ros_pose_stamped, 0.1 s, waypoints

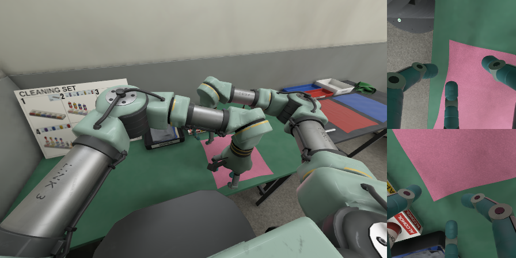R 481 -199 63, 2 2 -100, -61 79 0, 53, tips 0 -52 147, 20 12 150, -25 14 147. L 281 -218 62, -2 3 -100, 79 62 0, 44, tips 0 52 147, 25 -14 147, -9 -5 147. Base. Head -17 43. Camera 105 -27 506, 70 -21 -69, -30 -96 0
right_pose: {position: {x: 0.4810, y: -0.1991, z: 0.0628}, orientation: {x: -0.323, y: 0.946, z: 0.004, w: 0.014}}
right_gripper: {position: 0.0531}
right_thumb: {thumb_x: 0.0000, thumb_y: -0.0515, thumb_z: 0.1469}
right_index: {index_x: 0.0202, index_y: 0.0116, index_z: 0.1499}
right_middle: {middle_x: -0.0249, middle_y: 0.0144, middle_z: 0.1472}
left_pose: {position: {x: 0.2810, y: -0.2176, z: 0.0621}, orientation: {x: -0.438, y: -0.899, z: -0.008, w: 0.013}}
left_gripper: {position: 0.0443}
left_thumb: {thumb_x: 0.0000, thumb_y: 0.0519, thumb_z: 0.1466}
left_index: {index_x: 0.0248, index_y: -0.0141, index_z: 0.1468}
left_middle: {middle_x: -0.0087, middle_y: -0.0050, middle_z: 0.1465}
base: {forward: 0.0000, left: 0.0000, turn_left: 0.000}
head: {pan: -0.300, tilt: 0.750}

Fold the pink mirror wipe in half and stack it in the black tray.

right_pose: {position: {x: 0.4809, y: -0.1991, z: 0.0628}, orientation: {x: -0.330, y: 0.944, z: 0.004, w: 0.012}}
right_gripper: {position: 0.0474}
right_thumb: {thumb_x: 0.0000, thumb_y: -0.0513, thumb_z: 0.1469}
right_index: {index_x: 0.0119, index_y: 0.0067, index_z: 0.1475}
right_middle: {middle_x: -0.0247, middle_y: 0.0143, middle_z: 0.1472}
left_pose: {position: {x: 0.2810, y: -0.2176, z: 0.0621}, orientation: {x: -0.439, y: -0.898, z: -0.005, w: 0.011}}
left_gripper: {position: 0.0442}
left_thumb: {thumb_x: 0.0000, thumb_y: 0.0520, thumb_z: 0.1465}
left_index: {index_x: 0.0248, index_y: -0.0139, index_z: 0.1469}
left_middle: {middle_x: -0.0088, middle_y: -0.0046, middle_z: 0.1464}
base: {forward: 0.0000, left: -0.0001, turn_left: -0.001}
head: {pan: -0.302, tilt: 0.750}
